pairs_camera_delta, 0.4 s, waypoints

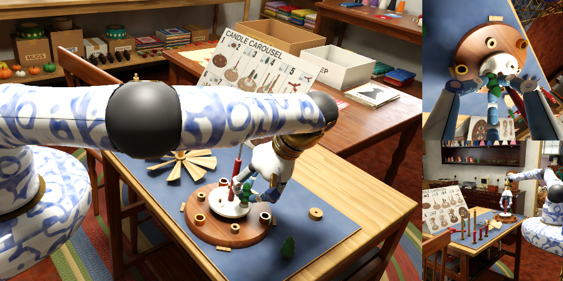R 80 111 808, -40 63 66, -69 -68 24, 19, tips 0 -17 146, 15 9 146, -16 9 146. Base. Camera 606, 9 -85 -52

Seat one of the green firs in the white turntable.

position x=+0 y=+1 z=+0 grip=+7 thumb thumb_x=+0 thumb_y=-4 thumb_z=+0 index index_x=+3 index_y=+1 index_z=+0 middle middle_x=-3 middle_y=+2 middle_z=+0 | base forward=+0 left=+0 turn_left=+0.0
